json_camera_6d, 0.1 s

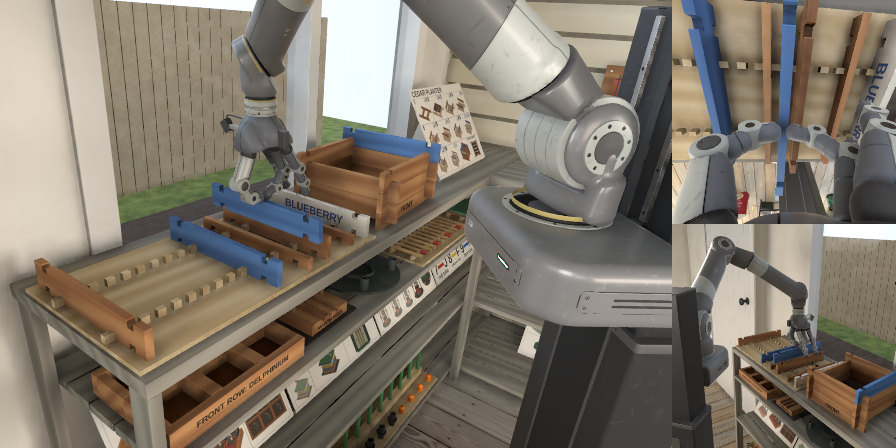R -149 -52 979, -4 90 43, 59 -33 74, 5, tips 0 -16 158, 30 102 173, 0 13 160, -30 100 174. Base. Camera 448, 6 -92 -39
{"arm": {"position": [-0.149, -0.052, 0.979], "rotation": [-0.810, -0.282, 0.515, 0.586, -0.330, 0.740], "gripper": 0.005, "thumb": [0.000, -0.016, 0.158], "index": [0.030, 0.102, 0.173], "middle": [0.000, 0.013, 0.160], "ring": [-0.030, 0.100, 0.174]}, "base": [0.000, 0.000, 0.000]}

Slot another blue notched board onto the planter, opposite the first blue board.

{"arm": {"position": [-0.136, -0.095, 0.974], "rotation": [-0.810, -0.278, 0.517, 0.586, -0.329, 0.741], "gripper": 0.000, "thumb": [0.000, -0.010, 0.155], "index": [0.030, 0.100, 0.175], "middle": [0.000, 0.004, 0.154], "ring": [-0.030, 0.096, 0.176]}, "base": [0.000, 0.000, 0.000]}
